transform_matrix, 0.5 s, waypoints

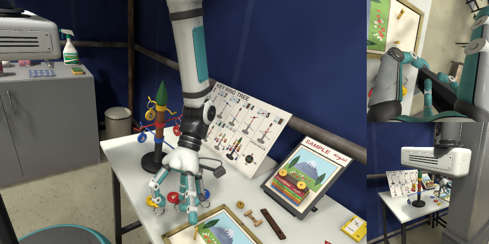R 289 -398 864, -53 -31 -79, -69 70 19, 41, tips 0 -28 132, 113 -37 129, 16 23 133, -17 23 132, -113 -36 129. Base. Camera 35 -673 1291, 62 64 -45, 76 -64 11
matrix: -0.494 -0.686 -0.534 0.289 -0.643 0.702 -0.307 -0.398 0.586 0.192 -0.788 0.864; gripper: 0.041; thumb: 0.000 -0.028 0.132; index: 0.113 -0.037 0.129; middle: 0.016 0.023 0.133; ring: -0.017 0.023 0.132; little: -0.113 -0.036 0.129
base: 0.000 0.000 0.000

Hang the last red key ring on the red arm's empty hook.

matrix: -0.494 -0.686 -0.534 0.289 -0.643 0.702 -0.307 -0.397 0.586 0.192 -0.788 0.834; middle: 0.016 0.023 0.132; little: -0.112 -0.036 0.130
